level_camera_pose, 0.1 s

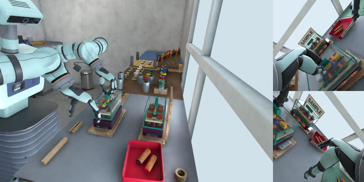R -161 290 455, 0 100 0, 98 0 -20, 81, tips 12 -10 103, 20 88 105, 5 90 105. L -111 281 641, 4 100 2, -98 3 21, 7, tips 13 -28 105, 20 -48 105, 7 -47 106. Base. Camera 426, 2 38 92, 100 -5 0
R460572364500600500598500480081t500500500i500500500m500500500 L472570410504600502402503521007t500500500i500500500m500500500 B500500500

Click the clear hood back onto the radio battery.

Ri500501500 L472573410504600502402503522000t501485494i499506497m498507497
